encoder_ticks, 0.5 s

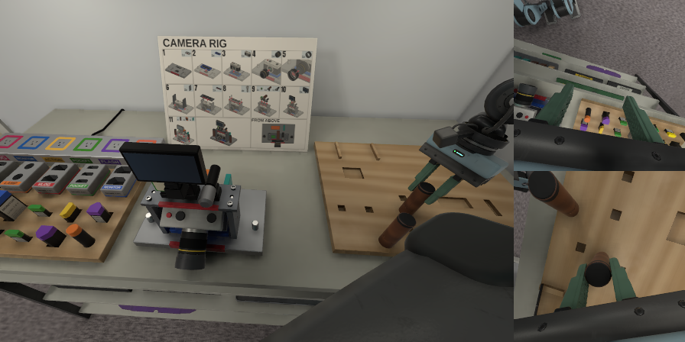R joints 115 109 -86 122 -74 86 -77, 298 -484 94, 0 26 -97, 100 -1 -1, 29. L joints 154 62 -92 125 -61 103 -139, 367 271 269, 0 0 -100, 42 91 0, 70. Torso joints 362. Base. Head -27 47. Camera 201 -36 463, 61 -31 -73, -45 -89 0
3360,3288,1070,3433,1204,3021,1169,29,3800,2753,1001,3472,1359,3222,470,70,362,0,0,2048,1745,2578

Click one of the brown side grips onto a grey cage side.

3420,3221,1141,3486,1249,3093,1341,0,3799,2753,1001,3471,1358,3222,469,70,362,0,0,2048,1744,2578
